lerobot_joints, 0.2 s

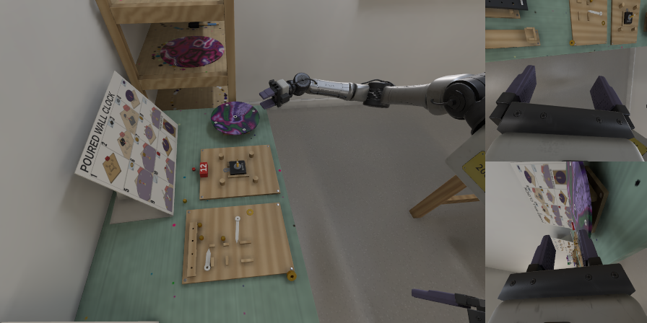R joints -13 53 24 89 -62 34 24, 491 -604 82, 95 27 -16, -15 -5 -99, 43. L joints 70 52 -46 128 81 -88 -129, 466 191 274, 43 -39 -81, -35 -90 25, 94. Torso joints 341. Base. Camera 719 145 659, -11 -61 -79, -98 18 1
{"right_j1.pos": -13.0, "right_j2.pos": 53.1, "right_j3.pos": 24.0, "right_j4.pos": 89.1, "right_j5.pos": -61.9, "right_j6.pos": 33.9, "right_j7.pos": 24.2, "right_grip.pos": 45, "left_j1.pos": 70.4, "left_j2.pos": 52.5, "left_j3.pos": -45.5, "left_j4.pos": 127.7, "left_j5.pos": 81.0, "left_j6.pos": -87.9, "left_j7.pos": -128.5, "left_grip.pos": 100, "t1.pos": 341.3, "forward.pos": 0.0, "left.pos": 0.0, "turn_left.pos": 0.0}

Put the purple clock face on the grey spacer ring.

{"right_j1.pos": -10.2, "right_j2.pos": 47.1, "right_j3.pos": 26.3, "right_j4.pos": 85.2, "right_j5.pos": -59.0, "right_j6.pos": 38.5, "right_j7.pos": 15.8, "right_grip.pos": 45, "left_j1.pos": 70.5, "left_j2.pos": 52.4, "left_j3.pos": -45.5, "left_j4.pos": 127.7, "left_j5.pos": 81.1, "left_j6.pos": -88.0, "left_j7.pos": -128.5, "left_grip.pos": 100, "t1.pos": 340.8, "forward.pos": 0.0, "left.pos": 0.1, "turn_left.pos": 0.0}
